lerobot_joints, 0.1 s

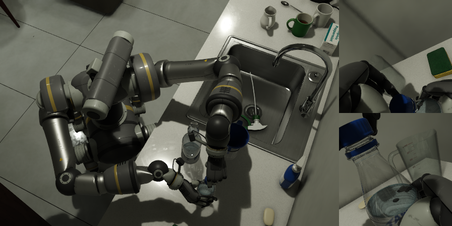R joints 122 5 -84 88 -143 44 -53, 727 263 1013, 2 88 -47, 100 -3 -1, 45, tips 12 12 105, 17 75 108, 3 65 106, -11 73 102, -23 75 92. L joints -9 126 67 93 105 -68 17, 724 252 1127, 0 1 -100, -94 34 1, 16, tips 13 -19 104, 13 -57 105, 6 -38 53, -8 -35 48, -18 -35 43. Torso joints 108. Camera 1069 -3 2229, -49 16 -86, 32 95 0
{"right_j1.pos": 122.2, "right_j2.pos": 5.0, "right_j3.pos": -84.1, "right_j4.pos": 87.7, "right_j5.pos": -143.2, "right_j6.pos": 43.8, "right_j7.pos": -52.7, "right_grip.pos": 56, "right_thumb_x.pos": 12.5, "right_thumb_y.pos": 11.9, "right_thumb_z.pos": 105.2, "right_index_x.pos": 17.3, "right_index_y.pos": 74.9, "right_index_z.pos": 107.8, "right_middle_x.pos": 3.5, "right_middle_y.pos": 65.0, "right_middle_z.pos": 105.9, "right_ring_x.pos": -10.7, "right_ring_y.pos": 73.2, "right_ring_z.pos": 102.0, "right_little_x.pos": -23.3, "right_little_y.pos": 74.9, "right_little_z.pos": 91.8, "left_j1.pos": -9.3, "left_j2.pos": 125.7, "left_j3.pos": 66.9, "left_j4.pos": 92.8, "left_j5.pos": 105.1, "left_j6.pos": -68.1, "left_j7.pos": 17.0, "left_grip.pos": 19, "left_thumb_x.pos": 12.5, "left_thumb_y.pos": -19.2, "left_thumb_z.pos": 104.3, "left_index_x.pos": 12.8, "left_index_y.pos": -57.3, "left_index_z.pos": 104.7, "left_middle_x.pos": 5.6, "left_middle_y.pos": -37.6, "left_middle_z.pos": 53.0, "left_ring_x.pos": -8.1, "left_ring_y.pos": -35.1, "left_ring_z.pos": 47.6, "left_little_x.pos": -18.3, "left_little_y.pos": -35.1, "left_little_z.pos": 43.0, "t1.pos": 108.3}

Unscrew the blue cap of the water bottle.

{"right_j1.pos": 120.8, "right_j2.pos": 2.8, "right_j3.pos": -83.6, "right_j4.pos": 88.7, "right_j5.pos": -150.8, "right_j6.pos": 52.0, "right_j7.pos": -45.3, "right_grip.pos": 38, "right_thumb_x.pos": 15.5, "right_thumb_y.pos": 57.8, "right_thumb_z.pos": 90.2, "right_index_x.pos": 16.6, "right_index_y.pos": 55.7, "right_index_z.pos": 107.8, "right_middle_x.pos": 4.0, "right_middle_y.pos": 52.9, "right_middle_z.pos": 103.2, "right_ring_x.pos": -10.7, "right_ring_y.pos": 66.2, "right_ring_z.pos": 102.0, "right_little_x.pos": -23.3, "right_little_y.pos": 75.7, "right_little_z.pos": 91.5, "left_j1.pos": -5.3, "left_j2.pos": 129.3, "left_j3.pos": 61.9, "left_j4.pos": 96.6, "left_j5.pos": 94.7, "left_j6.pos": -72.1, "left_j7.pos": 45.1, "left_grip.pos": 0, "left_thumb_x.pos": 14.5, "left_thumb_y.pos": -37.5, "left_thumb_z.pos": 99.3, "left_index_x.pos": 15.0, "left_index_y.pos": -41.5, "left_index_z.pos": 99.8, "left_middle_x.pos": 5.6, "left_middle_y.pos": -37.7, "left_middle_z.pos": 53.0, "left_ring_x.pos": -8.1, "left_ring_y.pos": -35.8, "left_ring_z.pos": 46.8, "left_little_x.pos": -17.8, "left_little_y.pos": -34.4, "left_little_z.pos": 43.4, "t1.pos": 109.0}
